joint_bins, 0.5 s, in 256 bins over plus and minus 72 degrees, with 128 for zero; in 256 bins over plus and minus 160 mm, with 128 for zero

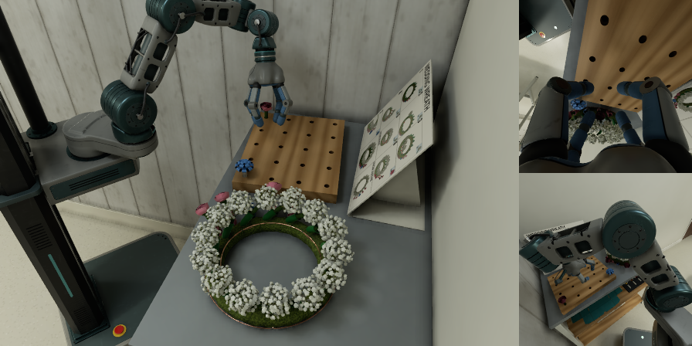R joints 52 -60 30 86 65 66 14, 514 -248 136, -19 -39 -90, 44 -85 28, 61, tips 0 -40 157, 40 0 157, 0 40 158, -40 0 157. Torso joints 583. Base. Camera -19 -1117 796, 38 66 -65, 86 -51 -2

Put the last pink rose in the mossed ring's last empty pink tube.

125 118 127 118 100 137 133 97 128 128 128 128 128 128 128 128 128 128 128 128 128 128 128 128
